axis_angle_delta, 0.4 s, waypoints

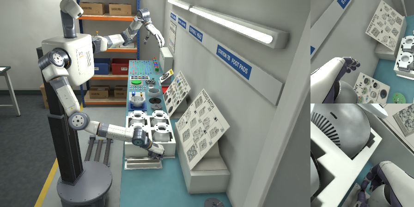R 659 -194 28, 5 3 -100, 87 49 6, 1, tips 18 35 106, 18 57 108, 7 44 70, -10 41 63, -21 39 57. L 471 343 572, 0 0 -100, -93 38 0, 96, tips 15 21 118, 21 -114 119, 4 -115 121, -13 -115 117, -28 -113 96. Base. Camera 858 -1173 929, -20 86 -47, 97 24 4

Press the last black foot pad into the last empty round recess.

right position: -1.6 0.9 14.6; gripper: 0.0; thumb: 0.0 0.1 0.0; index: 0.0 -0.1 -0.1; middle: 0.0 0.0 0.1; ring: 0.0 0.0 0.0; little: 0.0 0.0 0.0
left position: 0.0 0.0 0.0; thumb: 0.0 0.0 0.0; index: 0.0 -0.1 -0.1; middle: 0.0 -0.1 -0.1; ring: 0.0 0.1 0.0; little: 0.0 0.0 0.0
base: 0.0 0.0 0.0
